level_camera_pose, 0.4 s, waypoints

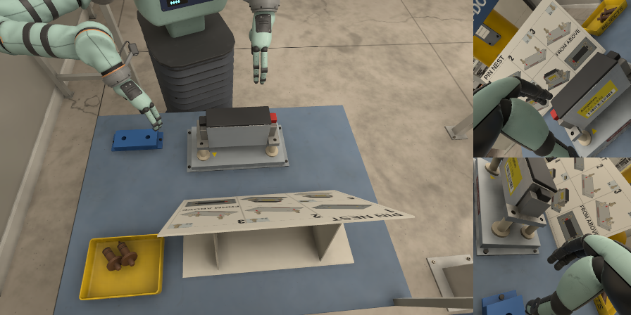R -214 551 421, 1 100 0, 71 -1 -71, 55, tips 12 6 104, 18 73 106, 3 73 105. L 61 441 503, 0 100 -1, -7 1 100, 81, tips 13 11 103, 18 -88 105, 3 -90 105. Base. Camera 677, 3 87 48, 100 -3 0
R446638355501600500571499429055t500500500i500500500m500500500 L515610376500600499493501600081t500500500i500500500m500500500 B500500500

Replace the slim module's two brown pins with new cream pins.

done
